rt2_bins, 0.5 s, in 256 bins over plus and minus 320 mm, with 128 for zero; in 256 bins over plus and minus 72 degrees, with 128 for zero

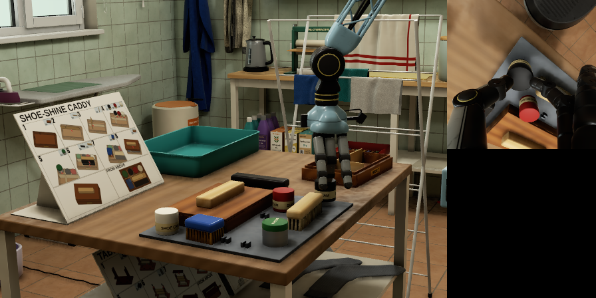R 523 20 954, 0 0 -100, -60 80 0, 28, tips 0 -27 175, 30 106 172, 0 25 178, -30 105 172. Base. Camera -200 1604 1408, 53 -82 -22, -84 -54 -2

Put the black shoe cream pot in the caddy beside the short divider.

0 138 102 146 128 127 125 232 128 128 128 128 128 128 128 128 128 128 126 129 128 128 128
